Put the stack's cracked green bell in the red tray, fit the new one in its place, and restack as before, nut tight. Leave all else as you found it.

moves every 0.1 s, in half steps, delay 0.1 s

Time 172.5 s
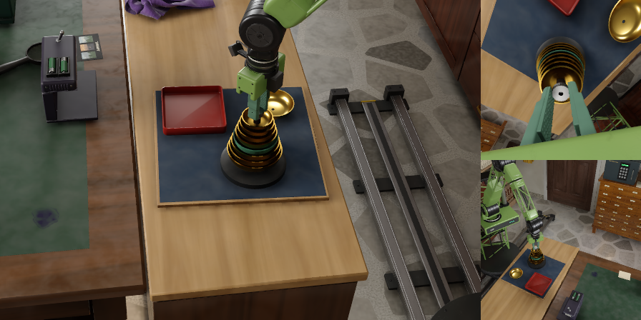C545 R517789569500600500554500584024e591639549

hold
R500482500500500500500
R502468500
R514466512500506502500
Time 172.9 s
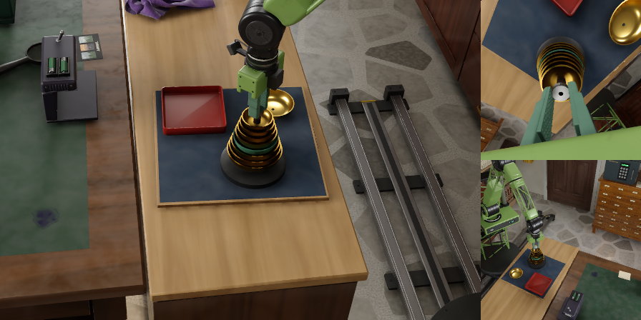C545 R517787569501600500552500585024e591639549

R526476527500512500500
R546488548500518500500
R561500560500524500500
R568520566500526500500
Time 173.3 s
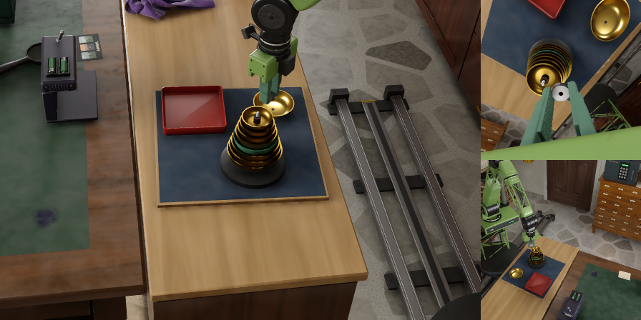C545 R524783576500600500561500579024e598635551

R563540561500524500500
R551562552500520498500
R540578541500516498500
R528590527500512500500
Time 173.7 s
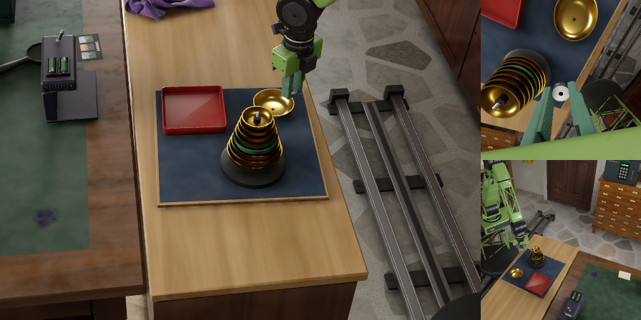C545 R537793589500600500573500568024e600636560

R522594520500508500500
R513596514
R508596508502502500500
R505584505502502500500
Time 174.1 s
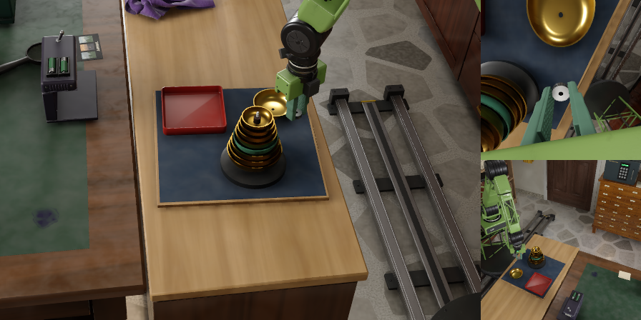C545 R541814593500600499577500564024e589646570

R503570503
R502550500
R500530500
R500512500
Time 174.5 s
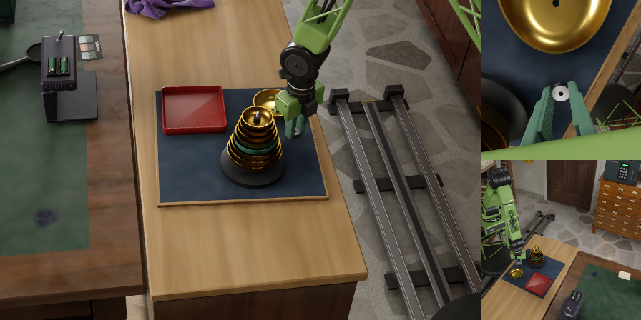C545 R542828593500600500577500563024e578656575

hold
hold
R500500500500500500510
hold
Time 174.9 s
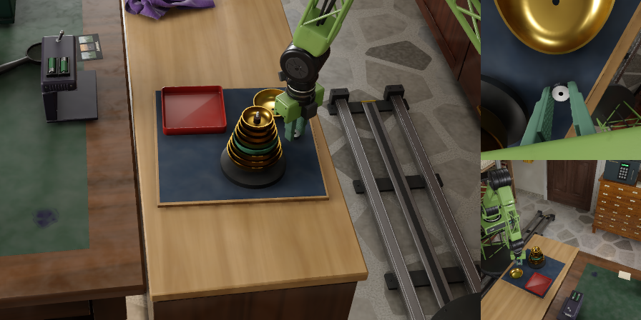C545 R542829593500600500577500563024e577657576

hold
hold
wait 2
R500482500
R500458500
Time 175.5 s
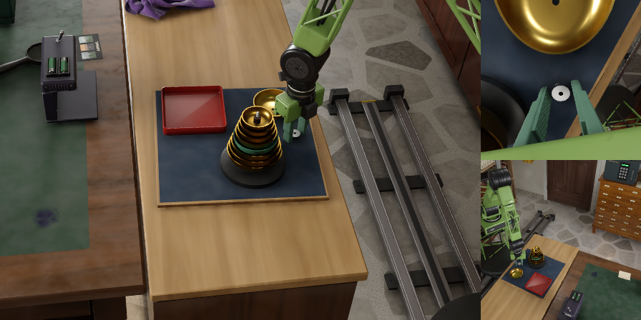C545 R542829593500600500577500563034e577657576

R499434498
R497420497
R493408494
R490404489
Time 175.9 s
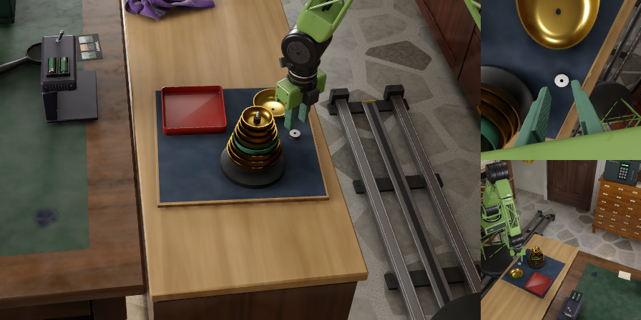C545 R541816593500600500577500563034e586648571

R481406483
R475408475500500500540
R467416467498500500540
R457426459498500500540
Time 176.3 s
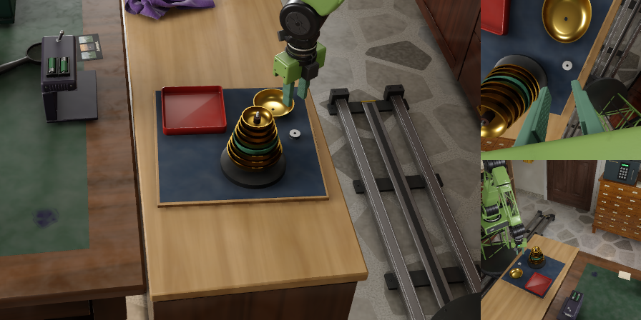C545 R538795589500600500577500563034e599637562

R445442447500500500540
R439458440500500500540
R437478439500500500533
R442494443
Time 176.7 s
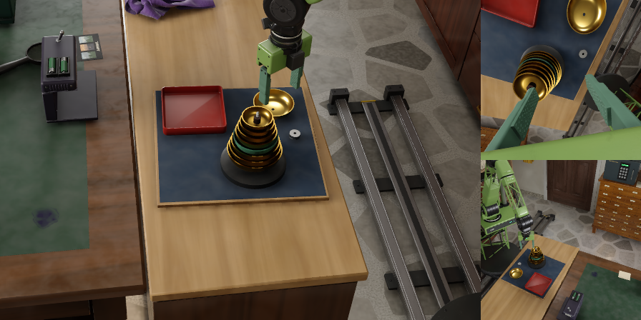C545 R527782578500600500577500563085e601634552

R459506459
R477516478
R490512491
hold
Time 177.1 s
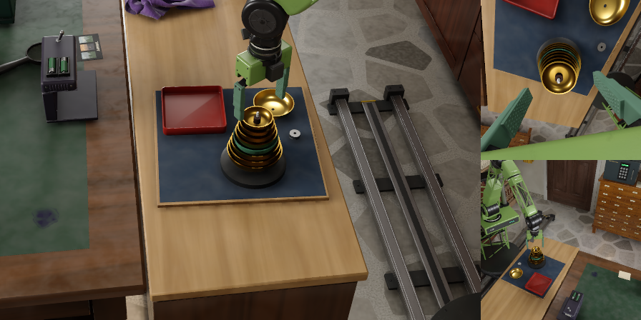C545 R517782569500600500577500563104e595636548

hold
hold
R500524500
R500550500
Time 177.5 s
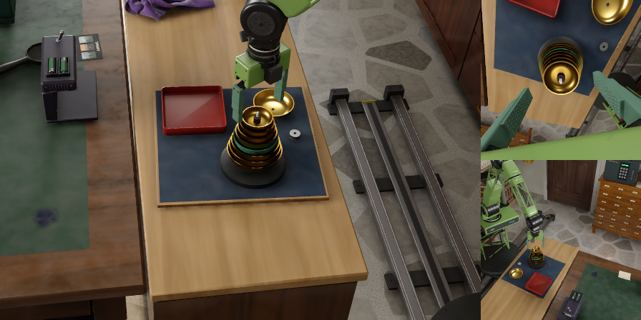C545 R517783569500600500577500563104e595637548

R498570501
R500570502
R500558500
R500540500
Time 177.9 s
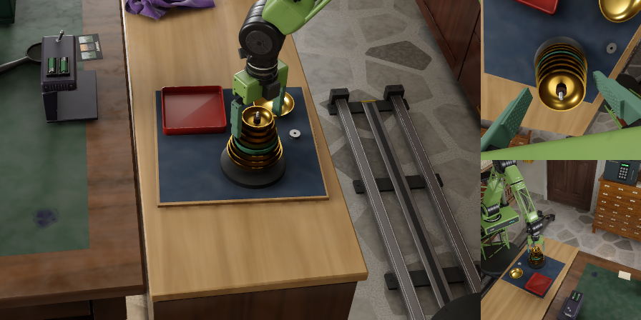C545 R517796569500600500577500563104e587642550

R502518500
R500506500
hold
hold
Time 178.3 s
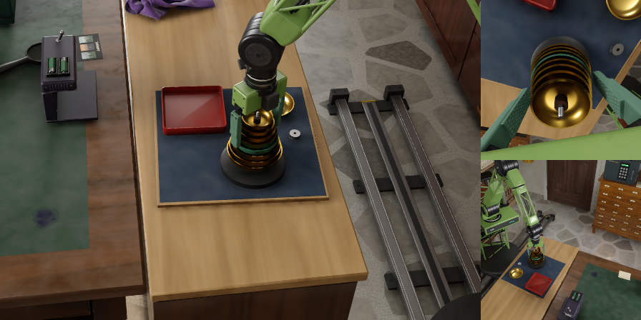C545 R517801569500600500577500563104e583645551

R500498500500500500479
hold
R500500500
hold
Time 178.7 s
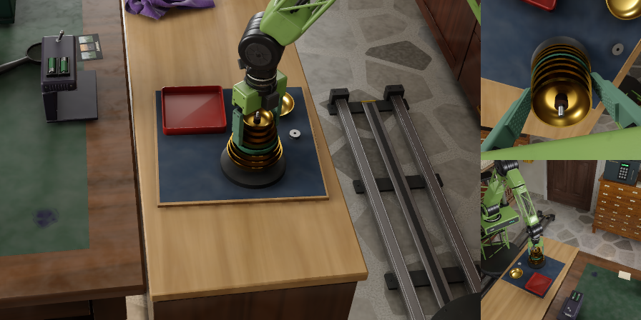C545 R517801569500600500577500563092e583645551

hold
hold
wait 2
R500488500
R500474500
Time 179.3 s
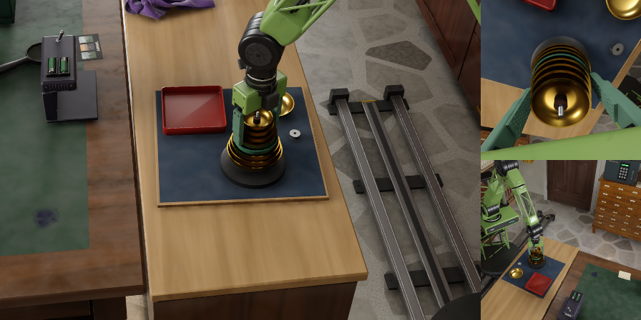C545 R517801569500600500577500563091e583645551

R500454500
R500440500
R500434500
R500436500
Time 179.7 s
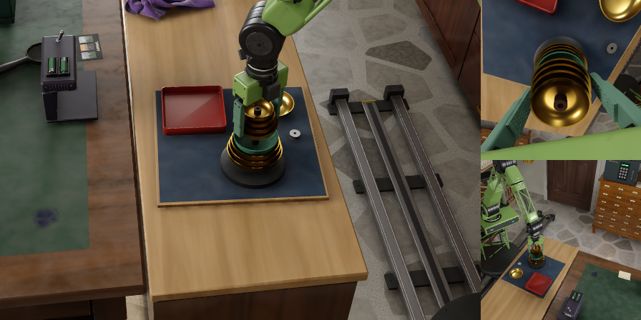C545 R517793569500600500577500563091e589641550

R500442500
R498444500
R487456501
R473470502
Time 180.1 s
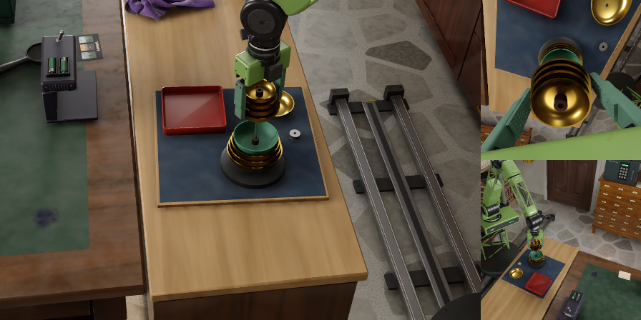C545 R517780569500600500577500563091e596636548

R450486504
R433498506
R420512507
R416524506500500500500
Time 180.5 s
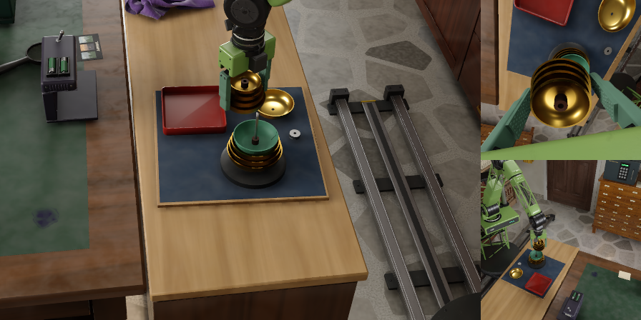C545 R507777570500600500577500563091e592638548

R420540505
R428554507
R441566506
R453576505
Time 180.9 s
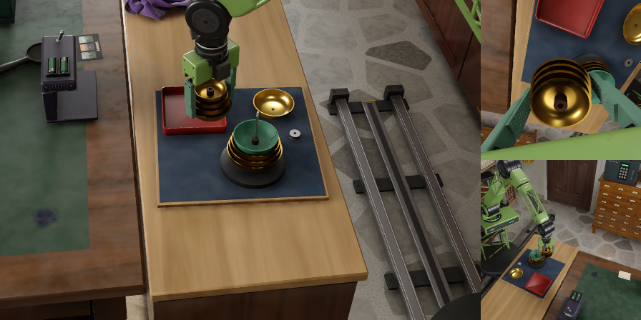C545 R490786571501600500577499563091e577649550

R467582502
R475586502
R484584500
R489580502
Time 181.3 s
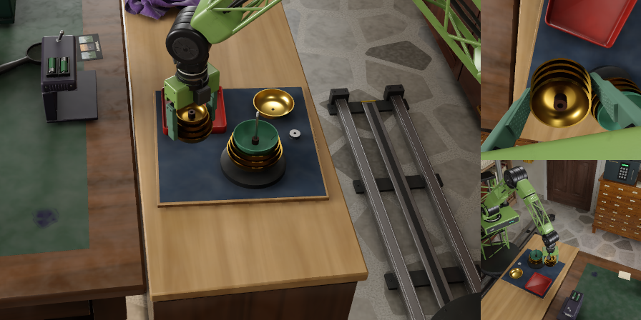C545 R481804571500600500577500563091e563661552

R496566501
R500552500
R500536498
R500522500
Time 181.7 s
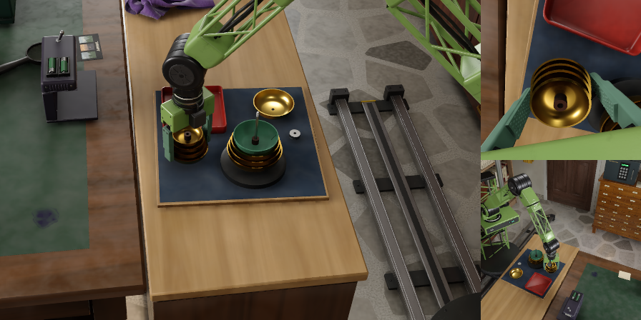C545 R480819572500600500577500563091e555670554

R502508500
hold
hold
R500502500500500500513
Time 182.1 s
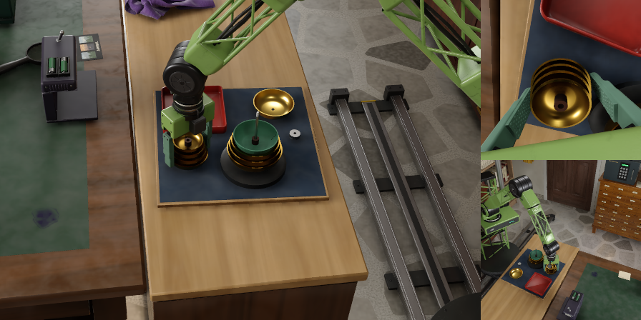C545 R480823572500600500577500563091e554672554

hold
hold
hold
hold
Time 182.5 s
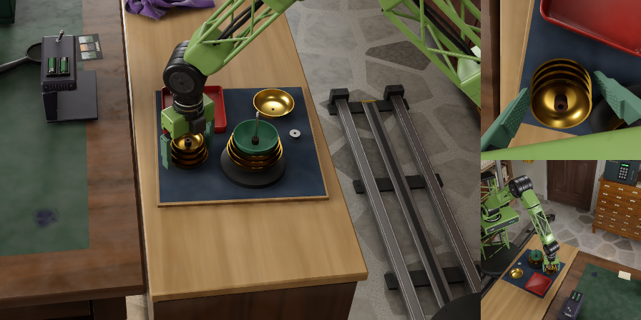C545 R480823572500600500577500563104e553672555

hold
R500478500
R500454500
R502432500
R500420500
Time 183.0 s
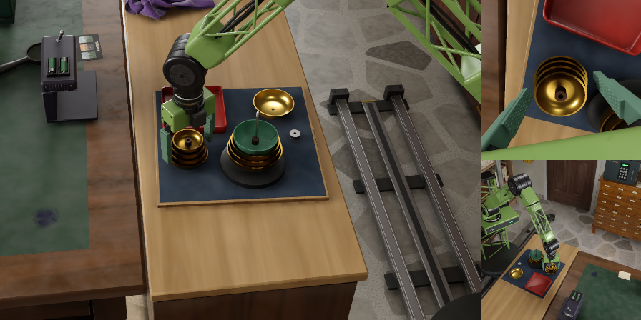C545 R480816572500600500577500563104e556670554

R506408499
R515402497
R534404496
R555410495
